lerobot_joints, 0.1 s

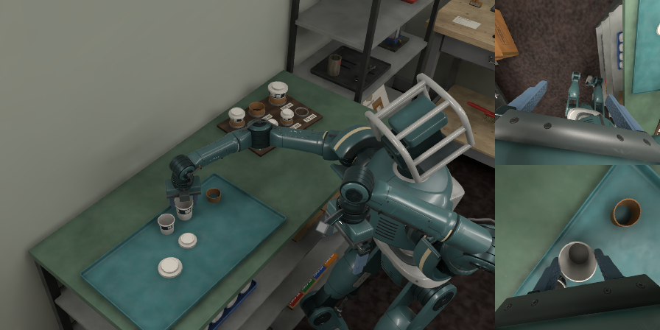R joints 79 51 -75 66 -110 99 -62, 542 -446 67, -6 -21 -98, -97 25 0, 64. L joints 156 31 -121 85 -37 105 -134, 378 176 428, 0 0 -100, 0 -100 0, 110. Torso joints 370. Base. Camera 952 791 1422, -34 -65 -67, -90 44 2
{"right_j1.pos": 78.8, "right_j2.pos": 50.6, "right_j3.pos": -75.2, "right_j4.pos": 66.1, "right_j5.pos": -110.2, "right_j6.pos": 98.8, "right_j7.pos": -62.3, "right_grip.pos": 58, "left_j1.pos": 156.3, "left_j2.pos": 30.8, "left_j3.pos": -120.9, "left_j4.pos": 85.4, "left_j5.pos": -37.3, "left_j6.pos": 104.9, "left_j7.pos": -134.0, "left_grip.pos": 100, "t1.pos": 370.2, "forward.pos": 0.0, "left.pos": 0.0, "turn_left.pos": 0.0}

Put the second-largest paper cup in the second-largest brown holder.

{"right_j1.pos": 81.4, "right_j2.pos": 51.9, "right_j3.pos": -74.4, "right_j4.pos": 67.6, "right_j5.pos": -109.6, "right_j6.pos": 102.1, "right_j7.pos": -62.6, "right_grip.pos": 57, "left_j1.pos": 156.4, "left_j2.pos": 30.8, "left_j3.pos": -120.9, "left_j4.pos": 85.4, "left_j5.pos": -37.3, "left_j6.pos": 104.9, "left_j7.pos": -134.0, "left_grip.pos": 100, "t1.pos": 370.3, "forward.pos": 0.1, "left.pos": 0.0, "turn_left.pos": 0.0}
